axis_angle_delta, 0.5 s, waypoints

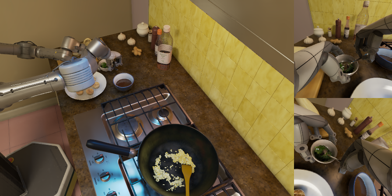R 728 -109 956, -5 -5 -100, 96 26 -6, 0, tips 18 42 122, 19 59 123, 7 47 79, -11 44 70. L 715 -30 941, 16 -63 -76, -99 -10 -12, 76, tips 11 -5 134, 26 -100 135, 6 -94 135, -11 -47 60. Camera 285 -993 1814, 40 52 -76, 79 -61 1

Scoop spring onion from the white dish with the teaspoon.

right position: 0.0 0.0 0.0; rotation: 0.23 -0.45 0.87 0.1; thumb: 0.0 0.6 -0.2; index: 0.0 -0.5 -0.2; middle: 0.0 0.0 -0.6; ring: 0.0 0.0 -0.6
left position: 0.0 0.0 0.0; gripper: 6.1; thumb: 0.1 -1.5 0.0; index: -0.1 0.7 0.1; middle: 0.0 0.8 -0.1; ring: 0.0 0.1 0.0
